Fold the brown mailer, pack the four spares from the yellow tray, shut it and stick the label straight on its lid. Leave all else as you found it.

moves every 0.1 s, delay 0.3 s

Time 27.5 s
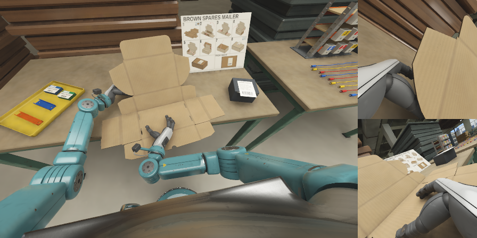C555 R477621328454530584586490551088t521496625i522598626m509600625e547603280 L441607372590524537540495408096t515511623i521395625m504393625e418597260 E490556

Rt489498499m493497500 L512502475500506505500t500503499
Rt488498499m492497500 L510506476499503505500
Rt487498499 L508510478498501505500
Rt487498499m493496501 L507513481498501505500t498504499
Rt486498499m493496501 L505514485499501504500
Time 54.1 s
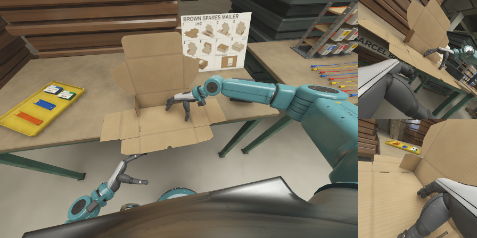C555 R499619341473591470417494555096t516491622i521604625m504607626e594564309 L467630281596517521521500402096t515512623i521394624m504394626e428599180 E490556

hold
hold
Rm499495500
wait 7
Rm499494502
hold
hold
hold
hold
hold
Rt497502500
Rm500494501
hold
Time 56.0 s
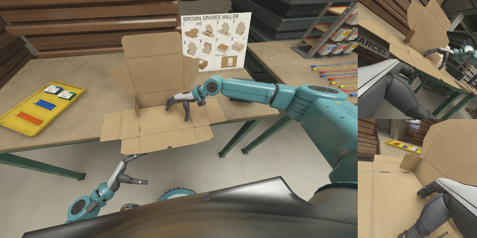C555 R499619341473591470417494555096t516491622i521604625m504607625e594564309 L467630281596517521521500402096t515512623i521394624m504394626e428599180 E490556

hold
hold
Rm500493502
hold
hold
hold
Rm499493501
hold
hold
hold
hold
hold
hold
hold
hold
hold
hold
hold
hold
Rm499492501
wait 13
Rm499493502
hold
hold
hold
hold
Rm499494501
hold
hold
L499493501499501502500
L499483501499502503500
L498477500499503504500
L498476501499503504500
L498477504500503505500
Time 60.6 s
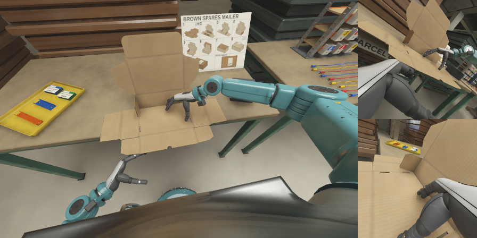C555 R499619341473591470417494555096t516490622i521604625m504606625e594564309 L466627281596520519520500402096t515512623i521394624m504394626e424597180 E490556

L498479506500503505500
L498480507500503505500
L498481508500503505500i503500500
L497482511501503505500
L497484514501503505500i504499500
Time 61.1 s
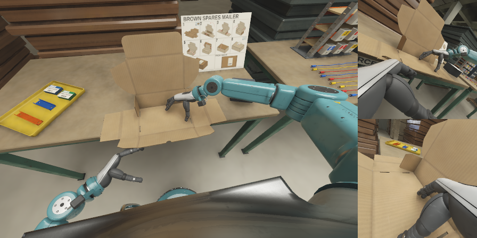C555 R499619341473591470416494555096t515490622i521604625m504606625e594564309 L465616282595528513514499401096t515512623i519395624m504394626e411592182 E490556

L496486515500503504500i503498499
L496487516500503504500i503497499m501499499
L495488519501504504500m502498499
L495490523501504504500i499497499
L495493521501503503500i498498499m504495499
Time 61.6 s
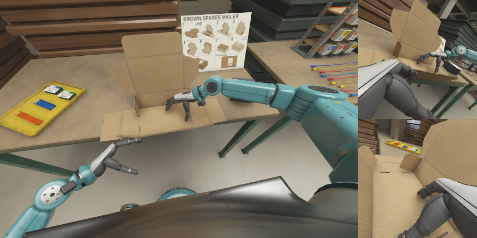C555 R499619341473591470417494555096t515491622i521604625m504606625e594564309 L463608288593536508509499400096t515512623i523396625m502396626e401591190 E490556

L497497514
Rm499495501 L501504496501499500500m503494499
L505511478501497498500
L500517473500497499500m500495498
Rm500495501 L490519479500498501500m499497499
